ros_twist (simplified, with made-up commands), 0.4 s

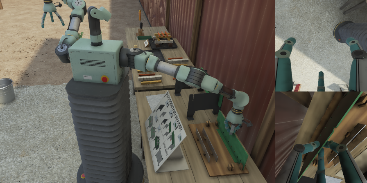R -57 -813 110, 0 0 -100, -29 96 0, 11, tips 0 -13 146, 11 7 147, -12 7 146. L 409 479 553, 0 0 -100, 0 -100 0, 142, tips 0 82 147, 71 -41 147, -71 -41 147. Base. Camera -1163 -480 1075, 82 17 -55, 19 -98 -2

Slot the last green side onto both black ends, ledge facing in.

right_twist: {linear: {x: 0.000, y: -0.001, z: -0.001}, angular: {x: 0.00, y: 0.00, z: 0.00}}
right_gripper: {position: 0.001}
right_thumb: {thumb_x: 0.000, thumb_y: -0.002, thumb_z: 0.000}
right_index: {index_x: -0.013, index_y: -0.007, index_z: 0.000}
right_middle: {middle_x: 0.004, middle_y: -0.002, middle_z: 0.001}
left_twist: {linear: {x: 0.000, y: 0.000, z: 0.000}, angular: {x: 0.00, y: 0.00, z: 0.00}}
left_gripper: {position: 0.142}
left_thumb: {thumb_x: 0.000, thumb_y: 0.000, thumb_z: 0.000}
left_index: {index_x: 0.000, index_y: 0.000, index_z: 0.000}
left_middle: {middle_x: 0.000, middle_y: 0.000, middle_z: 0.000}
cmd_vel: {linear: {x: 0.000, y: 0.000}, angular: {z: 0.000}}
